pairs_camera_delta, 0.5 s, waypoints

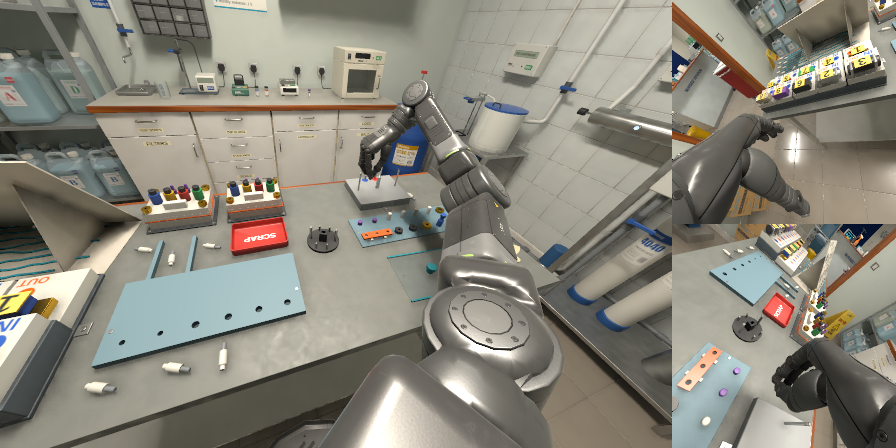R 106 -151 672, -7 75 66, -96 14 -26, 0, tips 16 43 122, 24 51 126, 5 49 125, -10 42 60, -21 40 54. L -523 298 -173, -7 75 66, 74 48 -47, 96, tips 15 12 123, 21 -106 124, 4 -106 125, -13 -107 122, -28 -104 102. Base. Head -48 38. Camera 477, 7 -75 -66

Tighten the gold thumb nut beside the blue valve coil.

R: position x=+1 y=+0 z=+0 thumb thumb_x=-1 thumb_y=+1 thumb_z=+0 index index_x=-1 index_y=-2 index_z=-1 middle middle_x=+0 middle_y=+0 middle_z=+0 ring ring_x=+0 ring_y=+0 ring_z=+0 little little_x=+0 little_y=+0 little_z=+0 | L: rotation rx=+0.1 ry=-0.1 rz=+0.1 | base forward=+10 left=+10 turn_left=+8.2
